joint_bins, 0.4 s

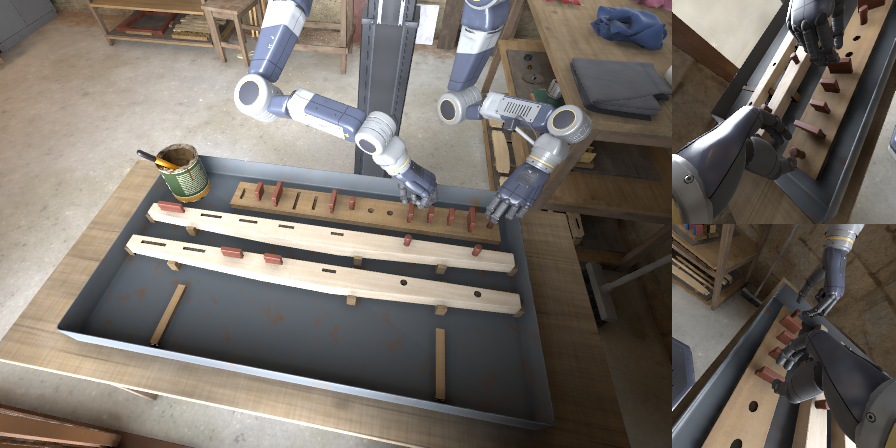R joints 11 48 -82 82 63 -57 -27, 381 126 84, 0 0 -100, 0 100 0, 22, tips 15 28 125, 24 65 125, 6 65 125, -10 40 66, -22 40 60. L joints 49 7 -6 102 37 -97 -69, 380 333 84, 0 -1 -100, -82 58 0, 26, tips 15 -26 125, 24 -67 126, 6 -67 126, -10 -40 66, -21 -39 59. Torso joints 579. Base. Camera 966 38 744, -58 -11 -80, -18 98 -1

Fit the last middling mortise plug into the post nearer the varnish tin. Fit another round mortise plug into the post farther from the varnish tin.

127 127 128 126 128 129 126 58 128 128 128 128 128 128 128 128 128 128 128 128 128 128 128 128 127 128 126 128 129 126 70 128 128 128 128 128 128 128 128 128 128 128 128 128 128 128 128 128 128 128
